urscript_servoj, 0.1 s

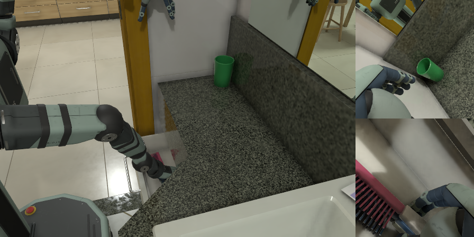R joints 76 -13 20 61 21 24 2, 529 -19 497, 0 5 -100, 100 3 0, 22, tips 11 21 104, 20 55 105, 6 57 105, -8 36 47. L joints 166 7 22 94 27 -35 -7, 541 151 1081, 0 0 -100, -100 0 0, 81, tips 13 10 103, 18 -89 104, 3 -89 105, -11 -90 102. Torso joints 597. Camera 374 -678 1362, 21 75 -63, 96 -27 0
servoj([1.3319, -0.2307, 0.3408, 1.0631, 0.3601, 0.4168, 0.0271]) # right
rq_move(185) # right
set_thumb([0.011, 0.021, 0.104]) # right
set_index([0.020, 0.055, 0.105]) # right
set_middle([0.006, 0.057, 0.105]) # right
set_ring([-0.008, 0.036, 0.047]) # right
servoj([2.9005, 0.1279, 0.3861, 1.6464, 0.4631, -0.6090, -0.1214]) # left
rq_move(0) # left
set_thumb([0.013, 0.010, 0.103]) # left
set_index([0.018, -0.089, 0.104]) # left
set_middle([0.003, -0.089, 0.105]) # left
set_ring([-0.011, -0.090, 0.102]) # left
set_torso([0.597])

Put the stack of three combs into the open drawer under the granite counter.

rq_move(138) # right
set_thumb([0.013, 0.014, 0.104]) # right
set_index([0.020, 0.063, 0.105]) # right
set_middle([0.005, 0.065, 0.105]) # right
set_ring([-0.008, 0.036, 0.052]) # right
